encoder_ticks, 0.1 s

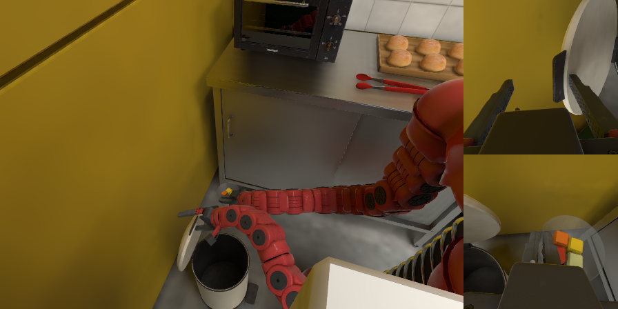R joints -21 1 18 24 -2 -20 43, 652 -231 525, 73 -25 -64, -23 -97 11, 6. L joints -61 6 28 20 13 -23 -32, 705 -44 629, 79 -1 -61, -61 -3 -79, 80. Torso joints 462. Camera 406 361 1509, 22 -64 -74, -95 -31 -1
1809,2055,2248,2320,2028,1817,2534,6,1358,2114,2370,2277,2194,1784,1680,80,462

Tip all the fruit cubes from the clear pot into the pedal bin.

1782,2064,2207,2315,1962,1809,2585,0,1358,2114,2370,2277,2193,1784,1680,80,462
